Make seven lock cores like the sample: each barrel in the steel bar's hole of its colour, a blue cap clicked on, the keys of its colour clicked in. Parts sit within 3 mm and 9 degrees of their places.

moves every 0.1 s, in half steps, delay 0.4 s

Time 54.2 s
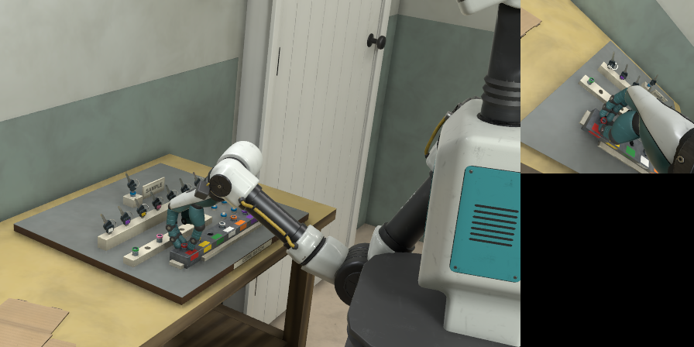C522 R480678586500600500413500549015t514531624i524562625m506561625r490541559l478541553e564665542

R502484499r500500502
R498474497l500500502
R491470494l500500502
R470472490500502500500
R442484486500504500500
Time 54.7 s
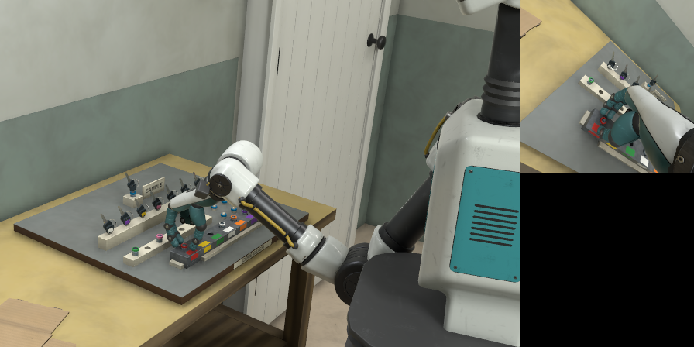C522 R480677586500600500413500549022t515529624i524565625m506565625r490540565l479539558e564665542

R419492481501506502500
R406496477503506500500
R417498479501506502500
R441504484
R470514493501504502500
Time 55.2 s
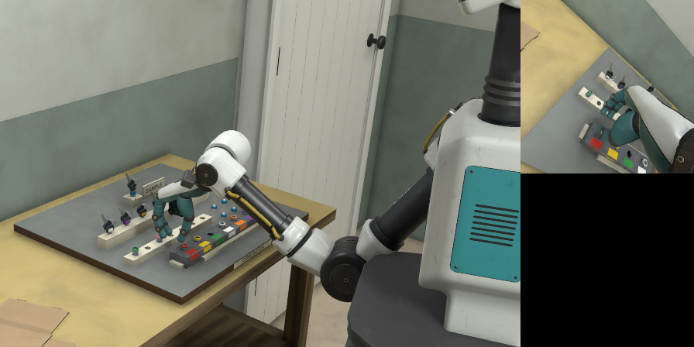C522 R467673583500600500414500551022t515529624i524565625m506565625r490540566l478539559e554659539

R486526495
R498530497
R502526496
R502512499
hold
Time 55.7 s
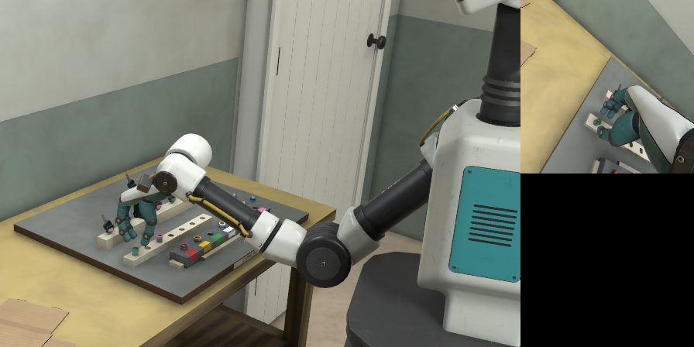C522 R456677580500600500416500554022t515529624i524565625m506565625r490540566l478539559e546653537

hold
hold
Rt500505500i500495500m501496500
hold
Rt500505500i500495500m500496500
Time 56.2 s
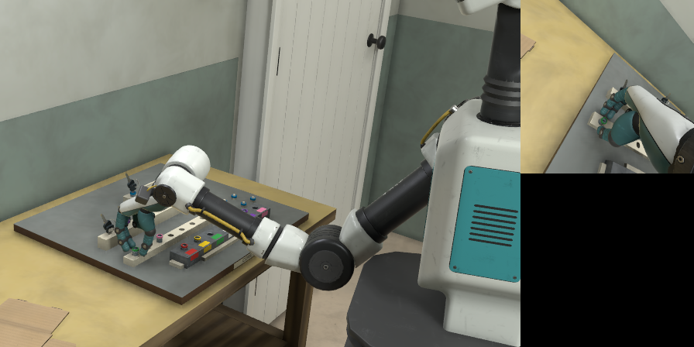C522 R456680580500600500416500554022t515529624i524565625m506565625r490540566l478539559e547654537

Rt500504500i499495500m500495500
Rt500504500i500495500
Rt500504500i500494500m500495500
Rt500501500i500499500m500499500
Rt500506498i499498499m500498499r500500499l501500499
Rt501507497r500500497l501500497
